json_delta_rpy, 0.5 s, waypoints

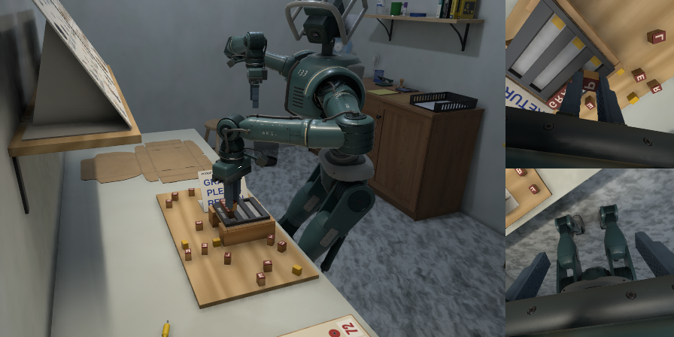R 272 -50 290, 0 0 -100, 0 -100 0, 110. L 365 424 124, 0 1 -100, 63 78 1, 19. Base. Camera 386 1398 628, -7 -92 -39, -100 7 1

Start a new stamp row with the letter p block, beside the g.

{"right": {"position": {"x": 0.0, "y": -0.1, "z": 0.1}}, "left": {"position": {"x": -11.3, "y": -84.2, "z": -6.3}, "rotation": {"roll": -0.4, "pitch": -0.1, "yaw": -32.8}, "grip": 0.08}}
